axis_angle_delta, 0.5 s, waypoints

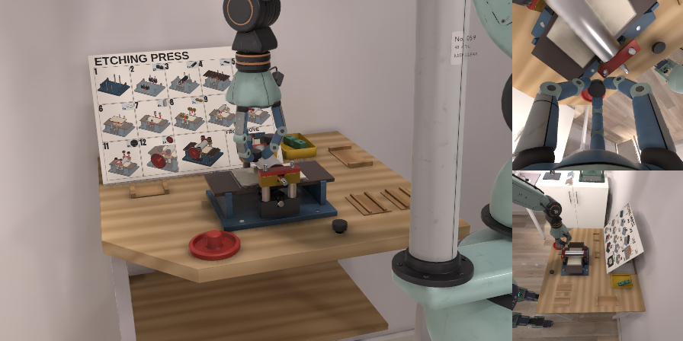R 362 286 143, 0 1 -100, -97 -24 0, 22, tips 0 -20 146, 16 9 146, -17 9 146. Base. Camera -558 561 482, 89 -27 -36, -30 -95 -2

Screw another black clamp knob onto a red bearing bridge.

position: -0.2 -1.9 0.0; rotation: -0.02 0.00 1.00 13.0; gripper: 0.8; thumb: 0.0 0.8 -0.3; index: -1.1 -0.6 -0.5; middle: 1.2 -0.7 -0.6
base: 0.0 0.0 0.0
